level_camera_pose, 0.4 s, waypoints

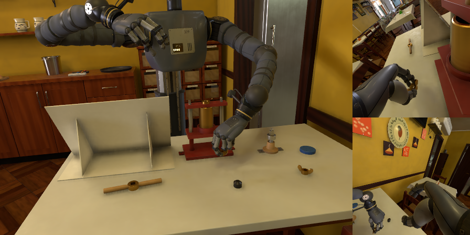R -55 30 704, 58 81 1, 49 -34 -81, 59, tips 15 10 124, 24 84 125, 6 84 125, -10 40 66, -22 39 60. L 138 395 758, -8 99 14, 88 0 47, 11, tips 14 -33 123, 25 -60 125, 5 -60 125, -10 -40 60, -21 -39 55. Camera 465, -2 33 95, 100 6 0
R486508426558581501549466419059t500500500i500500500m500500500r500500500l500500500 L535599440492599514588500547011t500500500i500500500m500500500r500500500l500500500

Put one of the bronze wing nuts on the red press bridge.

L534576440489599511572500569000t504475490i496514495m500512494r500499497l500499498
